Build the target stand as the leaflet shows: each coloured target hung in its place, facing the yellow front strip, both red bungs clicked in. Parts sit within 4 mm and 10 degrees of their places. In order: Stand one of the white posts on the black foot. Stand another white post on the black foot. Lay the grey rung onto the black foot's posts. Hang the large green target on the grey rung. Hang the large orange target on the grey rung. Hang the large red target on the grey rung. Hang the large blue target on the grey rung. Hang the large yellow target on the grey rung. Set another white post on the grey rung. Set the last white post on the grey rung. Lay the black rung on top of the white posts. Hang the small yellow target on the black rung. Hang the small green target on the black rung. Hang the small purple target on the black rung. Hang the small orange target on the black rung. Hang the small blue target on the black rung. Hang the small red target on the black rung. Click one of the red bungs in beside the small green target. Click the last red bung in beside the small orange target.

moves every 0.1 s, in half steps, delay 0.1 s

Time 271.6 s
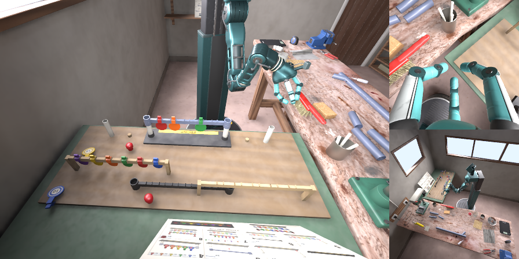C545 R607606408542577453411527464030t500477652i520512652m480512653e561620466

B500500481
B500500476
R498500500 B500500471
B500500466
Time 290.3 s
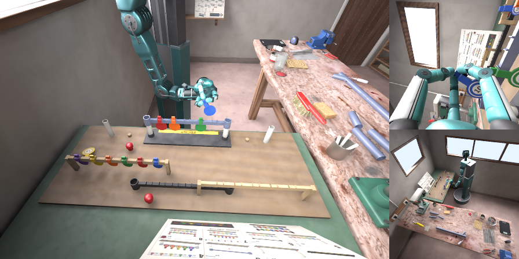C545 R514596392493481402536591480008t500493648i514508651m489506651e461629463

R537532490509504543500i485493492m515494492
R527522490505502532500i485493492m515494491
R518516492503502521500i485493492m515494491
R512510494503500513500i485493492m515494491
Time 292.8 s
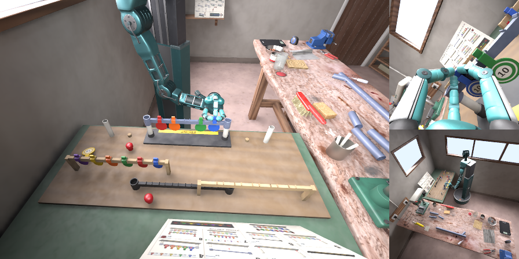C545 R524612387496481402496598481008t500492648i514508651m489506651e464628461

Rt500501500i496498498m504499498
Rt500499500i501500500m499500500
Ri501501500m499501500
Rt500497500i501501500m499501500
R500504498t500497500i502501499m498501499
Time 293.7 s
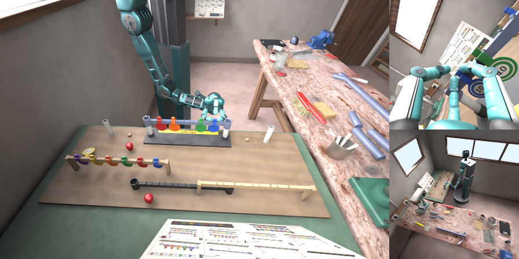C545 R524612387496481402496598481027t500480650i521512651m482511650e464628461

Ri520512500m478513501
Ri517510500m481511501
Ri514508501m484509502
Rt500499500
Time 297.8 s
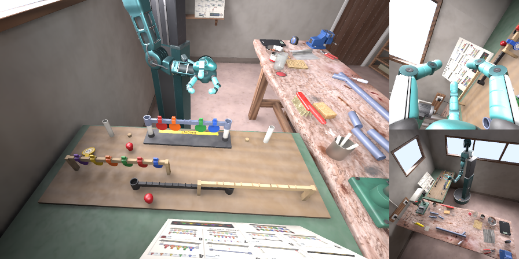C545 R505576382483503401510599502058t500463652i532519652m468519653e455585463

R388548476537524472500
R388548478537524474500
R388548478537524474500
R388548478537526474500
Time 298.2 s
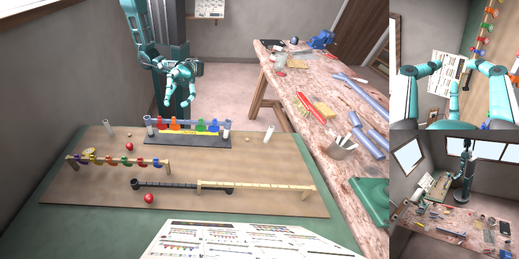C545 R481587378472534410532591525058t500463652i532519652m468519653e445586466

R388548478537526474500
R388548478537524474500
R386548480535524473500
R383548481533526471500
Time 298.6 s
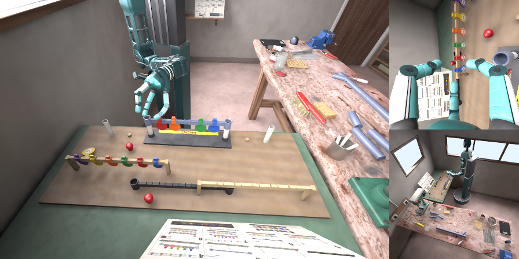C545 R456599373468563429555573540058t500463652i532519652m468519653e440586469

R383548481533526471500
R383548481531526472500
R383550483531526472500
R382552485531524472500
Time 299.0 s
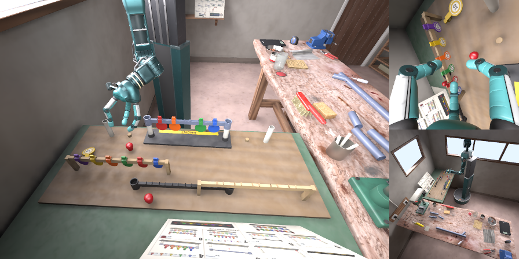C545 R432610370473584454577548543058t500463652i532519652m468519653e441586465

R382550485529522472500
R384548486527520471500
R396542488524518475500
R412536492521514478500
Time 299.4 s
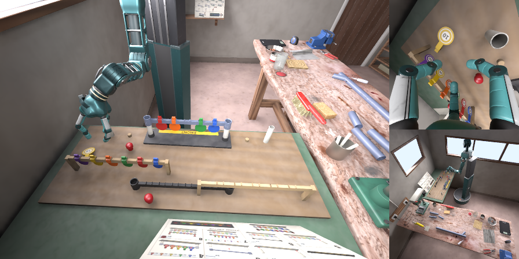C545 R407622368488597477591520537058t500463652i532519652m468519653e438584451

R433526495516510483500
R455516498509506490500
R474510498505504495500
R484506498505504497500
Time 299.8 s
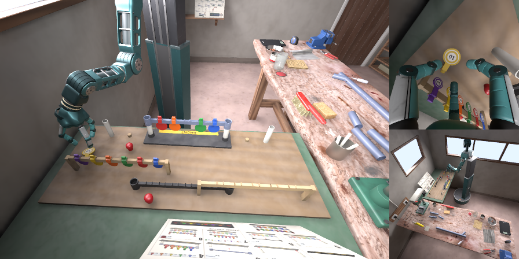C545 R393628367501599489595503531058t500463652i532519652m468519653e430581440

R490502500
R494502501
R498502500500500500500
hold
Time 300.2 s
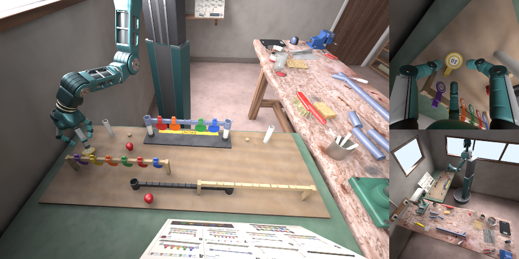C545 R390629367502600492596500530058t500463652i532519652m468519653e429580438

hold
R500522498
R499544496
R501550496
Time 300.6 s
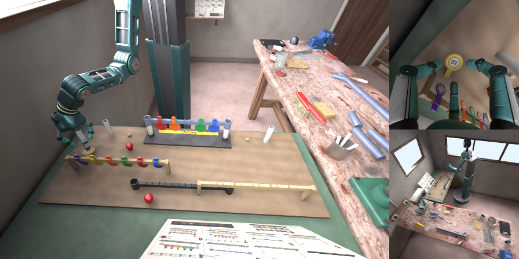C545 R390632367502600492596500530058t500463652i532519652m468519653e429580438

R501542496500502500500
R501530496
R500520498500500500500
R500510500
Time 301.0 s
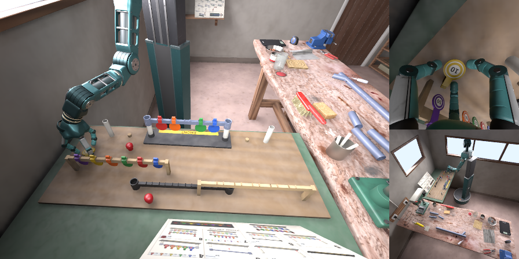C545 R390640366502600492596500529058t500463652i532519652m468519653e429579437

hold
R500502500
Ri500500501
Rt500502500i499499501m503498500
Rt500504501i497498501m505497500
Rt500504500i496498500
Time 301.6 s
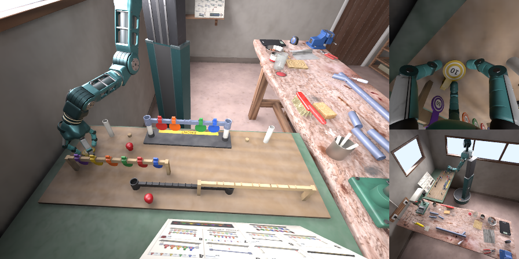C545 R391641366502600492596500529056t500464652i532518652m469518653e428579437

Rt500504500i496497500m504498500
Rt500501500i499499500m501499500
Rt500505499i495497499m506497498
R500502502m506496498
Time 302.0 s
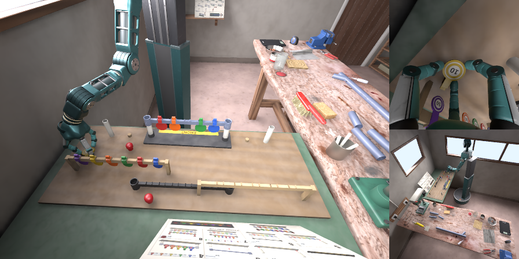C545 R391641366502600492596500529049t500468653i529517652m473516653e428579437

R504502511t500505499i495497499m506496498
R509500523t500505499i496498499
R513500534
R515502540t500504499i498499499
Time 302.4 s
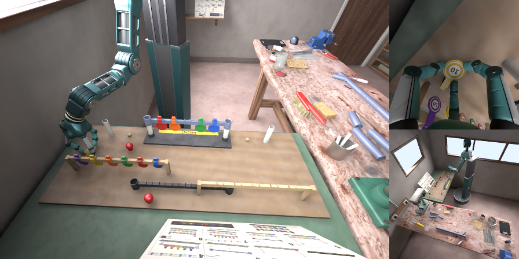C545 R392641369502600492596500529043t500470652i526515652m474515652e429580440

R517502543t500503499i499500500m504498499
R517502543t500502499i502501500m503498499
R514502536t500501499i503502501m502498499
R512502527m502498499
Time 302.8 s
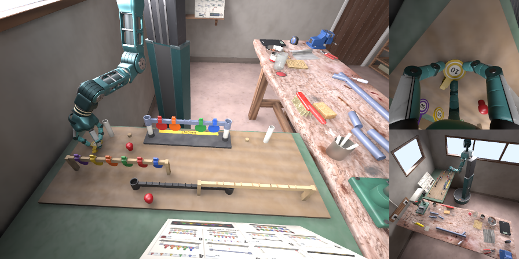C545 R395641378502600492596500529043t500470652i525514651m474515652e433583449

R507502516t500503500i500500501m504497499
Rt500504499i497498499m505496498
Ri496498499m505496498
hold
Rt500502500i498499500m503498499
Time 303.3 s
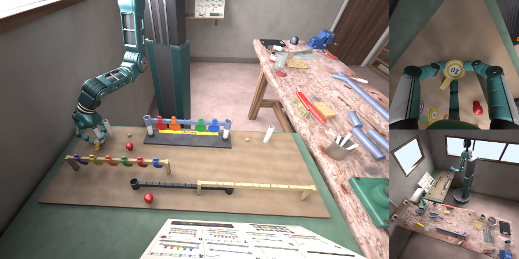C545 R396641380502600492596500529043t500470652i526515652m474515652e434584452

R500500500t500501500i499500500m501499500
Rt500499500i501500500m499500500
R500498500t500499500i502501500m499501500
Rt500498500i503502500m498501500
R500492500t500497500i503502500m498501500
R500484502t500495500i504502500m496502500
R500470502i503502501m496502500
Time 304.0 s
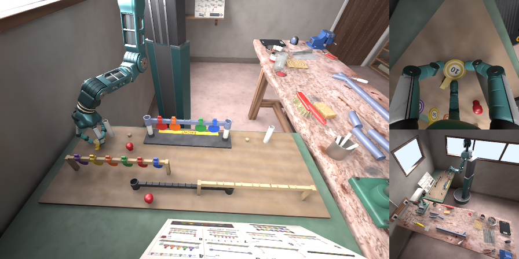C545 R396640380502600492596500529048t500468652i528516652m472516652e434584452

R500458502t500497500
R498460502
R498468502
R500478502
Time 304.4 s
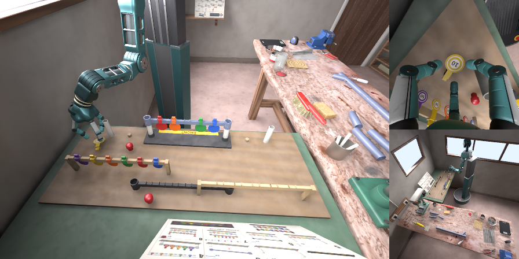C545 R396633381502600492596500529056t500464652i531518652m469518652e434584452

R500486502
R500492500
R500496500
R500498500
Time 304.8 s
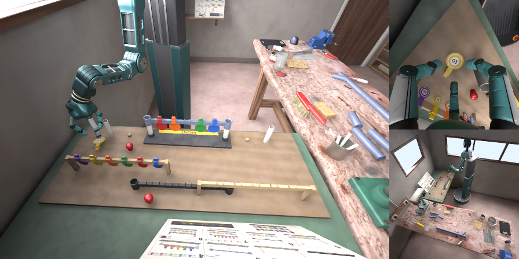C545 R396629381502600492596500529056t500463652i531518652m468518652e434584452

hold
hold
R494496482510514502500t500505500i495497500m505497500
R490492463518528504500t500511500i490494500m510494500
R498494448519540506500t500512500i490494500m510494500
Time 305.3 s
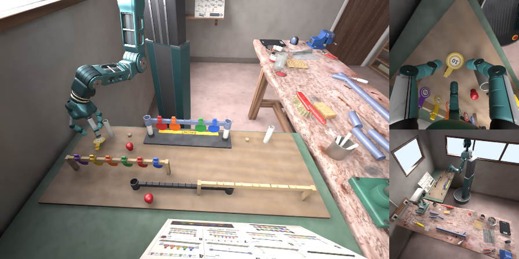C545 R395629380502600495597500525055t500464652i531518653m469518652e433584449

R509498445519548508500t500503499i496498499m504498499
R518500449515546507500t500508497i489494496m511494496
R524502458511538507500t500501500i499499500m501499500
R523502470507528504500t500507498i492496497m508496497
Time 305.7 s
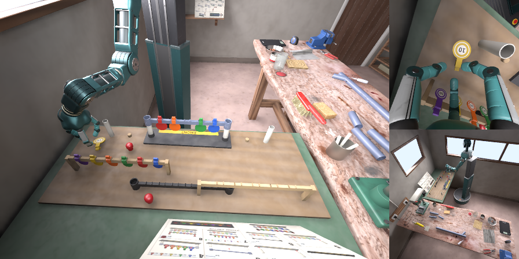C545 R396628369497600508600503493033t500475651i521512651m479512651e431575428

R518500477505520503500t500510496i488493494m512493494
R509502486503512503500t500499501i501500501m499500501
R506502491502508500500t500501501i498499500m502499500
Rt500493504i509505505m491505505
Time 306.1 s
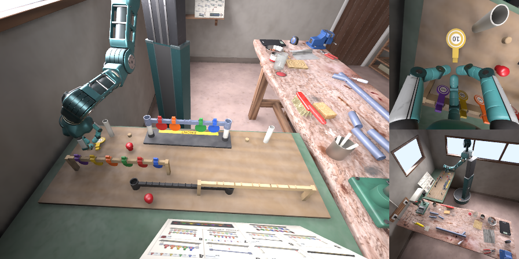C545 R400628364496599513597507477012t500483649i511506648m489507648e431569418

R502500498
R502500500500500500500
hold
hold
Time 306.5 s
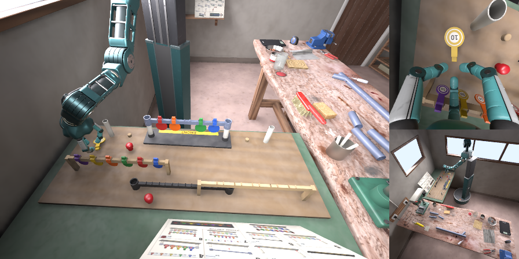C545 R401629364496599514597507475029t500477653i519511652m481511652e431568416

R500522502
R499544506500502500500
R498548508
R497542505
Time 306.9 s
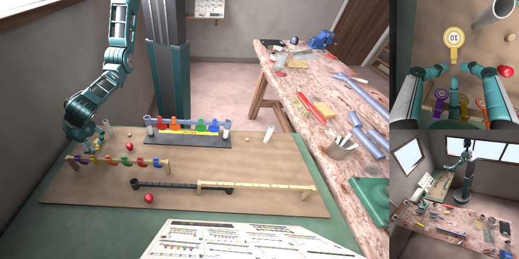C545 R401633364496599514596507475030t500476653i520511653m480512653e431568416

R499532504500500500500
R499520504
R500510502
hold
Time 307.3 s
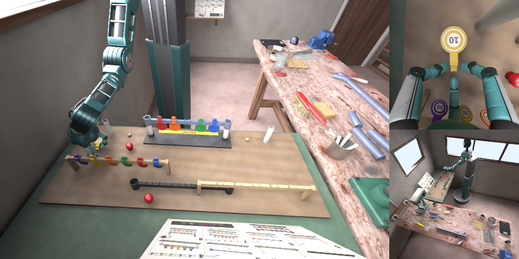C545 R400640365496599514596507474030t500476653i520511653m480512653e431567415

hold
Rt500504500i497498500m503498500
Rt500506500i495497500m505497500
Rt500506500
Rt500506500i495497500m505497500
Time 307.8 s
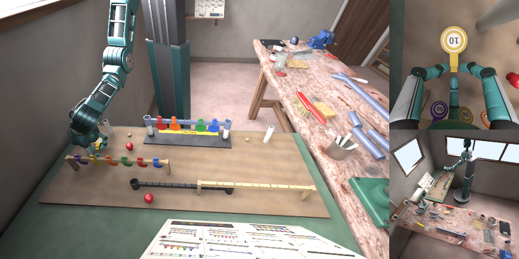C545 R400641366496599514596507474025t500480653i518510653m482510653e431567415

Rt500503499i496498499m504498499
Rt500507497i491495496m509495496
R500498500t500511494i486492491m513492492
R500490500i487492492
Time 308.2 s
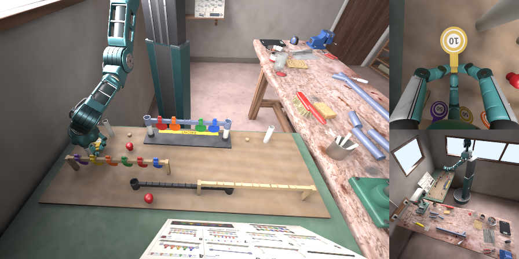C545 R400641366496599514596507474014t500484652i514508653m488507652e431567415

R500478500i488493494m506496497
R500466500i488493494m503498499
R500458500t500511495i487492493
R500440500t500508496i490493494m501499499
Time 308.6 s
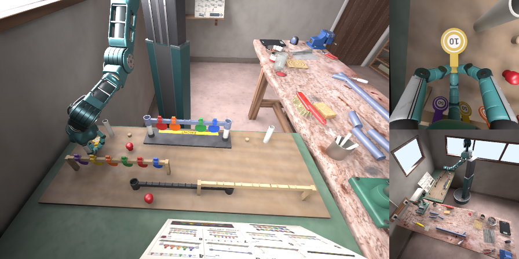C545 R400636365496599514596507474007t500485652i513507652m495503648e431568417

R500424500t500506498i492495496m499501501
R500416500i492495496
R500420500t500507497i491494496m500499500
R500434500i491494495
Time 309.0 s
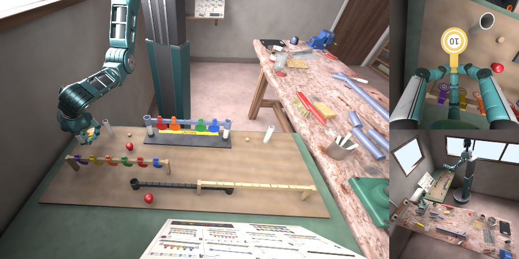C545 R400621365496599513596507474009t500485652i513507652m494504649e431569418

R500452500i492494496
R500474500t500506497i494495496m499500500
Rt500505498i494495497
Ri495495497m498501501
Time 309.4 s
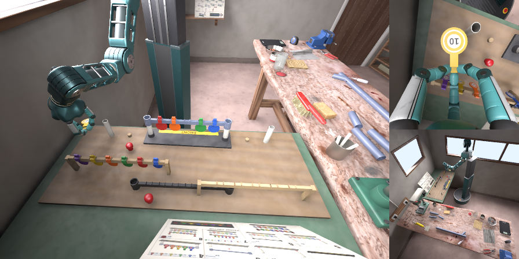C545 R401610365496599514596507474008t500485652i513507652m494504649e431568417

Ri495495497m499500500
Ri495495497
Rt500505498i495495497 B493500500
Ri495495497 B480500500
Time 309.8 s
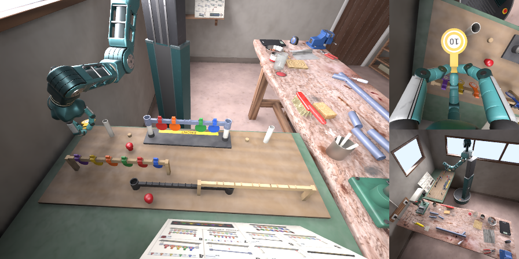C545 R401610366496599514596507474010t500485652i513508652m493504649e431568417

Ri494495497 B466500500
Ri494495496 B454500500
Ri494495496 B445500500
Ri494495497 B441500500
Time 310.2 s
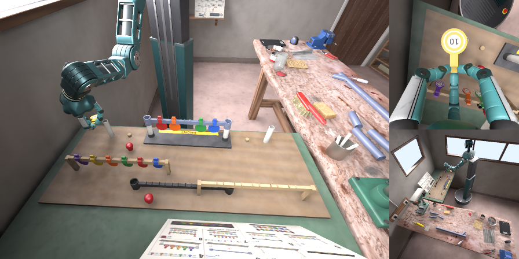C545 R407611376496599514596507474010t500485653i513508652m493504649e437568428

Rt500506497i494495497m501500500 B440500500
Rt500507497i494494497 B443500500
Ri494494496 B449500500
Rt500506497i494494496 B457500500
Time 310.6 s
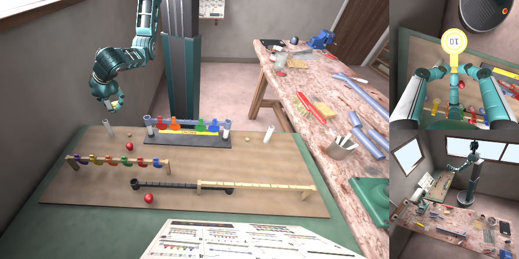C545 R420610400496599514596507474009t500485652i513508652m493504649e450568451

Ri494494497 B469500500
Rt500505498i494494497 B483500500
Ri494494497
Ri493494496
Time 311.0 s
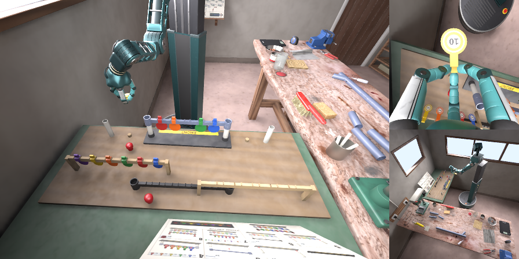C545 R427610413496599513596507474009t500485652i513508652m493504649e457568463

Ri494494497
Ri495495497
Rt500505498i495495497m499500500
Ri496495497
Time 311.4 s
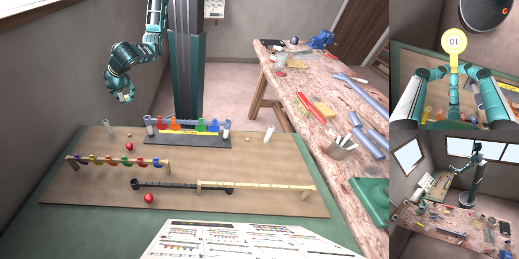C545 R426611411496599514596507474009t500485652i513508653m493504649e456568463

Rt500504498i496495497m499501501
Ri496495497
Rt500505498i495495497
Ri495494497m501499499
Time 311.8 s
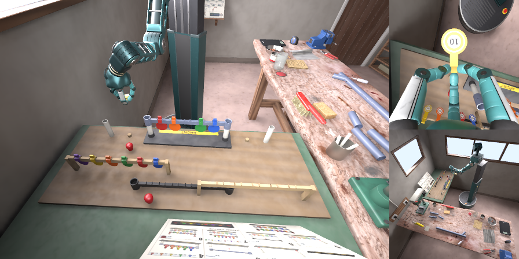C545 R426610412496599514596507474010t500485652i513508652m492505650e457568463

R515500495490500500500i494494497
R542502485475498502500i495494497
R569502477458498503500i495494497
R588500473448502502500i495494497
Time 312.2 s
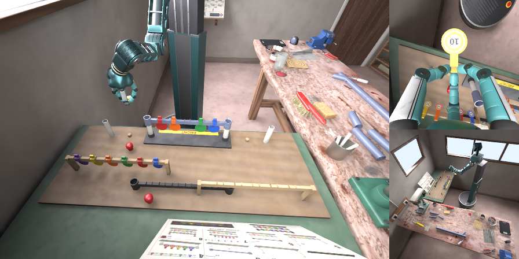C545 R430611410495600505596506474009t500485653i513508652m493504649e459570466

R603496472443506499500i495495497
R611494474442508495500i495495497
R612490477442510493500i495495497
R614488477443514491500i495495497
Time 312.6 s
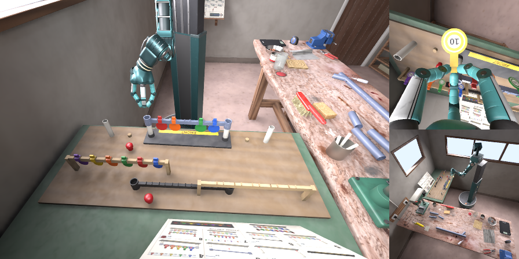C545 R452610403495593465595494471009t500485653i513508652m493504649e468579480

R612486477443514487500i495495497
R611488474443514487500i495495497
R602490474446512485500i495495497
R590494476450510486500i496494497
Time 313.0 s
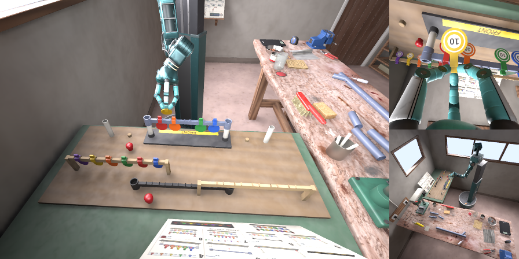C545 R476607396495571429591474468009t500485653i513508652m493504649e474582491

R570496479460508489500i496494497
R551498483471504491500i496494497
R534498487481502494500i495494497
R520498492488500497500t500506497i495494497
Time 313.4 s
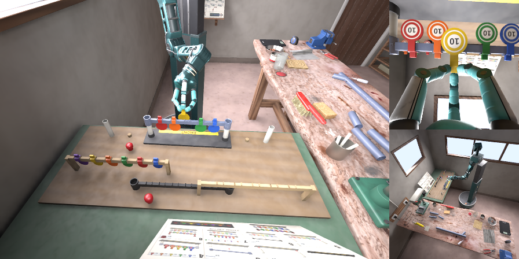C545 R493605391495546412587458473009t500485653i513508652m493504649e478583494

R509500496494500499500i495494497
R505500497496500499500i495494497
Ri494494497
Ri494493496m501499499
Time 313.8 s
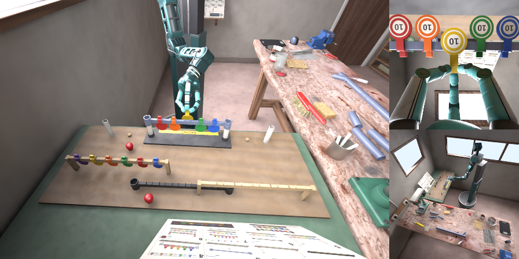C545 R496605390495541409586455475009t500485652i513508652m493504649e479583494

Ri493493496
Ri493493496
Rt500506497i493493496m501499500
R499504496500500498500t500507497i493493496
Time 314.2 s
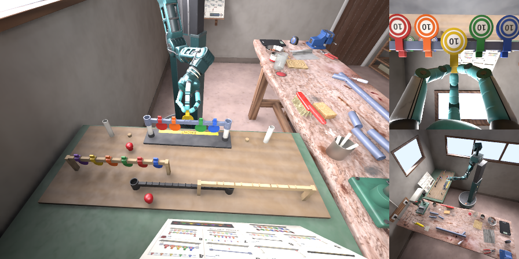C545 R496605390495540409586455475009t500485652i513508652m493504648e479583494

R498510489503500497500i493493496
R498512483505500497500i493493495
R496512481t500506497i493493496
R497516485502500498500i494493496
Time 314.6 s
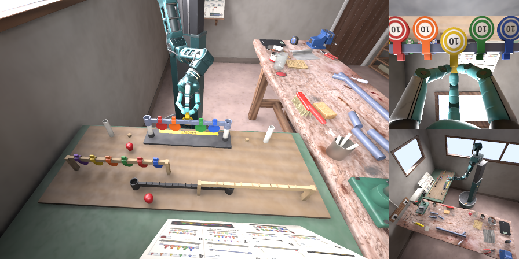C545 R495606388496542409585454475008t500485652i513508652m494504649e479582492

R500518492i495494497
R501518496i495494497
R500518500i494493496
R500512502i494493496
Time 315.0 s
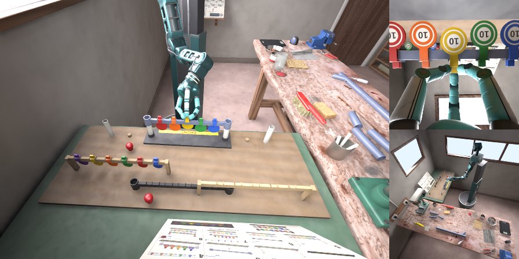C545 R495610386496543410585454474009t500485652i513508652m494504649e480581490

Ri494493496m501499499
Ri494493496
R500500500i494493496
Ri494493496
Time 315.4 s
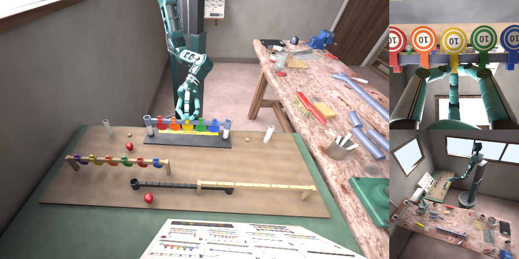C545 R495612386496543410585454474008t500485652i513508652m494503649e480581491

Rt500503499i497496498
R500502500t500499500i500500501m500500501
Ri501500500m499501500
Rt500498500i502501500m498501500
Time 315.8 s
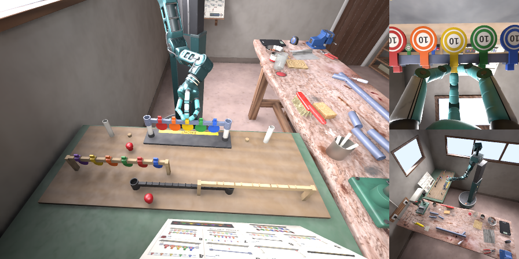C545 R495612386496543410585453474010t500484652i514508653m494504649e480581491

R500492500t500498500m497501500
R500474500t500497500i503502500m497502500
R494448499504498501500t500492500i507504500m490506502
R484428498511494505500t500489500i510506500m485509503
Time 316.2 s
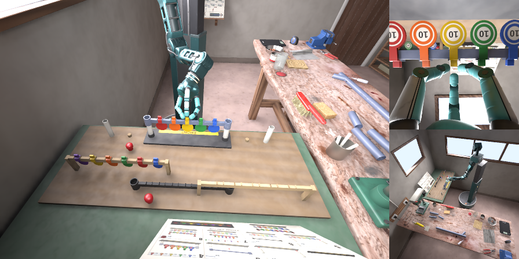C545 R495608386496544410585454474016t500481652i516509652m491505649e480581491

R464422498521488509500m486508503
R439426496532480513500
R417442495542476516500m495503501
R402464496545472519500
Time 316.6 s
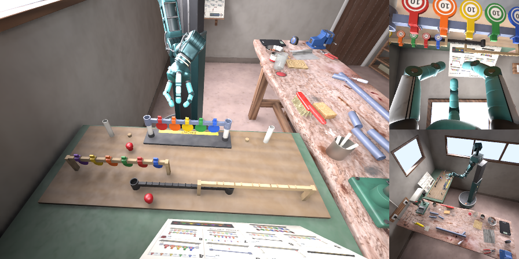C545 R485592386502560420591465476040t500471652i525514652m476514652e479580485

R394488496545470519500
R385508498545472517500
R379522501545474517500
R378530503542474516500
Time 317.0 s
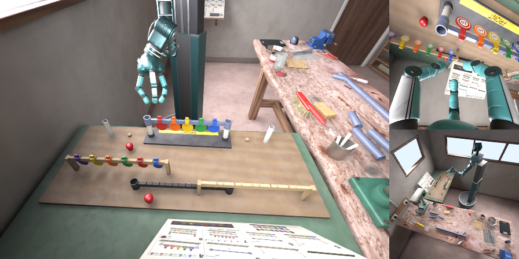C545 R462592386508584446598483488042t500471652i525515653m475515652e471575473

R380536503538476513500
R382542504536478512500
R384546506534478512500
R388550507532478512500
